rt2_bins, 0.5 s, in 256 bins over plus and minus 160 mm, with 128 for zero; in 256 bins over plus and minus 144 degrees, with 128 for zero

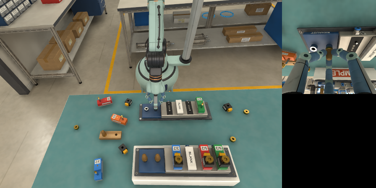R 342 -19 64, 30 -2 -95, 50 86 14, 15, tips 0 -15 146, 14 7 146, -13 8 146. Base. Camera 857 -22 758, -65 -8 -76, -3 100 -8

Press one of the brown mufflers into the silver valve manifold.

0 128 128 127 128 128 128 197 128 117 130 138 134 130 118 134 130 128 128 128
